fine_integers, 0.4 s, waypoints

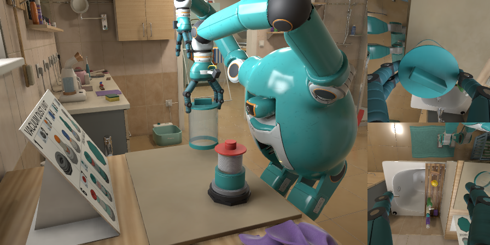R 319 -303 336, 0 0 -100, 0 100 0, 126, tips 0 -75 146, 12 74 147, -12 74 147. L 395 17 186, 0 -1 -100, 100 7 0, 91, tips 0 55 146, 12 -53 147, -12 -53 147. Base. Camera 814 835 417, -37 -88 -30, -92 40 -3
31926,-30251,33608,8,31410,13,12610,0,-7488,14559,1152,7362,14674,-1151,7362,14674,39483,1654,18642,21417,22867,-113,9078,0,5485,14580,1152,-5275,14661,-1152,-5330,14663,0,0,0

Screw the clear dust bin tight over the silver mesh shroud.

31919,-30208,33612,8,31410,1,12610,0,-7487,14560,1152,7360,14675,-1151,7360,14675,41675,9266,25202,21003,23304,-100,7608,0,2025,14191,1151,-2392,14456,-1151,-2445,14459,-24,-14,1
